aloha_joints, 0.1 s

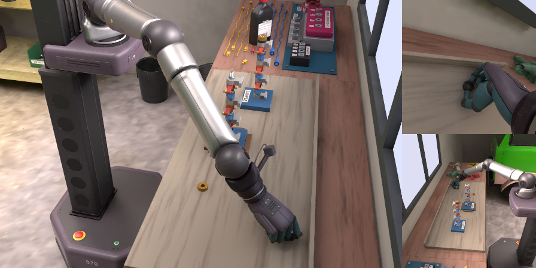R joints 41 87 -4 33 43 30 -39, 673 -443 21, 11 18 -98, 87 -49 0, 14, tips 18 26 106, 17 66 108, 7 44 68, -10 40 61, -22 40 55. Torso joints 703. Base. Camera 663 -1207 864, -19 78 -59, 97 24 0
[0.716, 1.521, -0.069, 0.579, 0.749, 0.531, -0.680, 0.14, 0.018, 0.026, 0.106, 0.017, 0.066, 0.108, 0.007, 0.044, 0.068, -0.010, 0.040, 0.061, -0.022, 0.040, 0.055, 0.703, 0.000, 0.000, 0.000]

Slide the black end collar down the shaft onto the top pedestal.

[0.716, 1.516, -0.065, 0.588, 0.750, 0.527, -0.685, 0.12, 0.017, 0.026, 0.106, 0.018, 0.063, 0.107, 0.007, 0.044, 0.067, -0.010, 0.041, 0.061, -0.021, 0.040, 0.055, 0.703, 0.000, 0.000, 0.000]
